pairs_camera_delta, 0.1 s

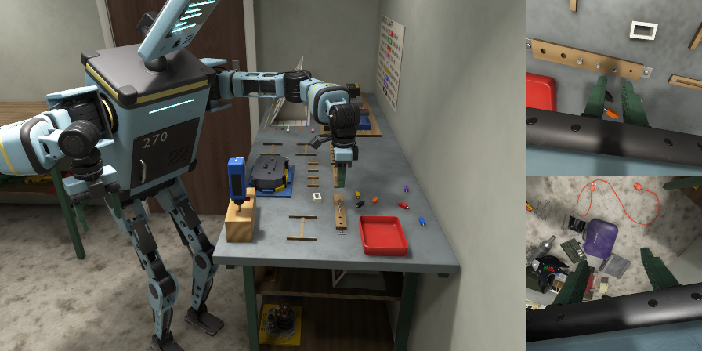R -395 106 964, 5 90 44, 79 -31 53, 70. L 237 18 1210, 4 89 45, 11 -45 89, 22. Base. Camera 650, -4 -89 -44

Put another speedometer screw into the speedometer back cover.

R: position x=+0 y=-1 z=+0 | L: position x=+1 y=+12 z=+7 rotation rx=-0.2 ry=+0.2 rz=-0.3 | base forward=+0 left=+0 turn_left=+0.0
